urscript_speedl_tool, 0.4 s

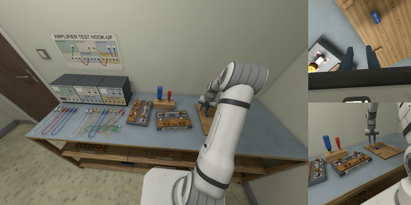R 392 611 556, -1 100 -1, 83 0 -55, 27. Base. Camera 717, 0 68 73, 100 0 0

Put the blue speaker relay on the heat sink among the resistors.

speedl(in_tool([0.117, 0.108, 0.066, 0.00, 0.00, -1.09]), a=5)
rq_move(192)
set_base([0.000, 0.000, 0.000])
